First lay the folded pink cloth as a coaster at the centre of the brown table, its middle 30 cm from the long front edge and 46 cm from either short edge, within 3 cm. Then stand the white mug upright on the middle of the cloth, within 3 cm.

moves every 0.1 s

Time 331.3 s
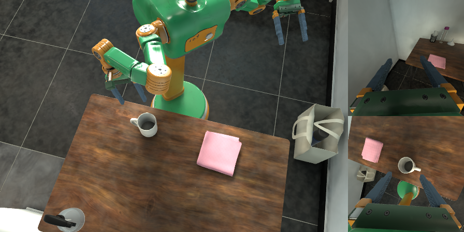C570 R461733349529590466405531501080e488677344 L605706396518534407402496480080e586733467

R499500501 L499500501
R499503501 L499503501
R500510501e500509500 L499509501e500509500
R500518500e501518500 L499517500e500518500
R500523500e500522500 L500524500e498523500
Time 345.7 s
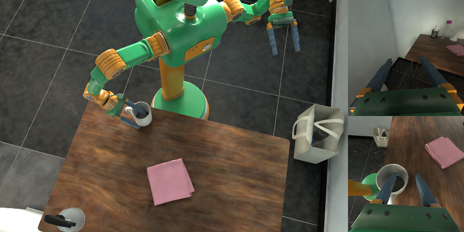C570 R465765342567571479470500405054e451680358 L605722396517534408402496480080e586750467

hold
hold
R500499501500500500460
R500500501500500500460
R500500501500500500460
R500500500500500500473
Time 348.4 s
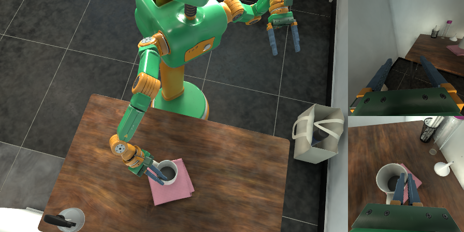C570 R492752278559571461444500417008e477690344 L605722396518534408402496480080e586750467

R507505479499505500500e508522491
R503502489
R500500497
R499498501500501500500
hold
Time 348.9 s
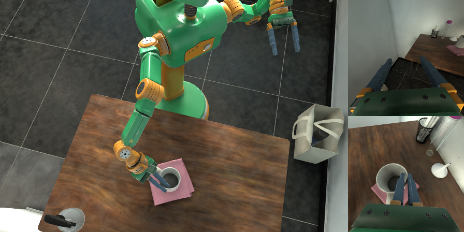C570 R494753273557571458441500419008e480695342 L605722396518534408402496480080e586750467

R499499501
hold
hold
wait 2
R500498502
R500498503
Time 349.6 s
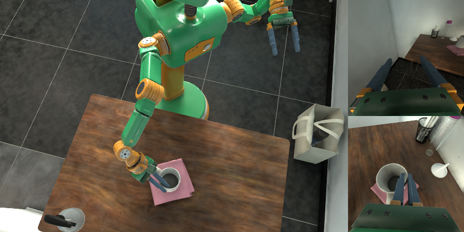C570 R494753273557571458441500419008e480695342 L605722396518534408402496480080e586750467

hold
hold
hold
R501506501
R503513501e506512497
R504514502e508513497
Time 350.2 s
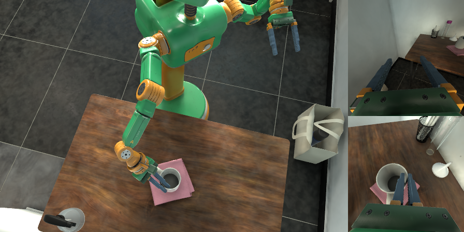C570 R494755273557571458441500419008e481697342 L605722396518534408402496480080e586750467

R503510502e505509498
R502505502
hold
hold
hold
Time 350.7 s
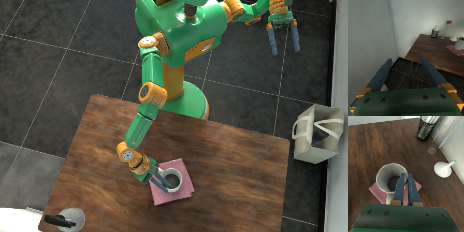C570 R495759273557570458441500419008e482700341 L605722396518534407402496480080e586750467

R500502501500500500540
hold
hold
hold
hold
hold
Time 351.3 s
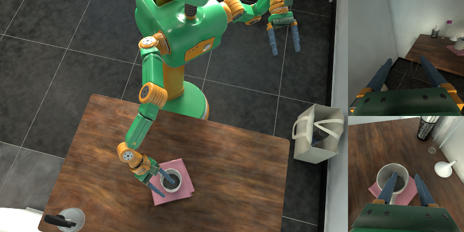C570 R495760273557570458441500419048e482700341 L605722396518534408402496480080e586750467

R498493502
R496482504
R490473509
R480470517
R472473522
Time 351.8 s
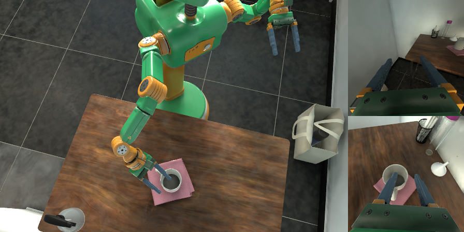C570 R490750277557571458441500419048e482692343 L605722396517534408402496480080e586750467

R468478525
R469484525
R473487521501499500500
R482491515
R492497507
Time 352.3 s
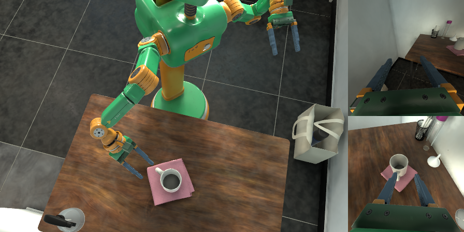C570 R476741288557570458441500419048e476684347 L605722396517534408402496480080e586750467

hold
R500500501
hold
hold
hold
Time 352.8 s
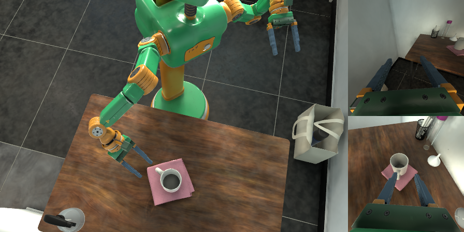C570 R475741288557571459441500419048e475684347 L605722396518534408402496480080e586750467

hold
hold
hold
hold
hold
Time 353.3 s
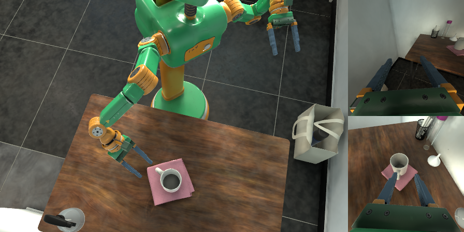C570 R475741288557571459441500419048e475684347 L605722396518534408402496480080e586750467

done
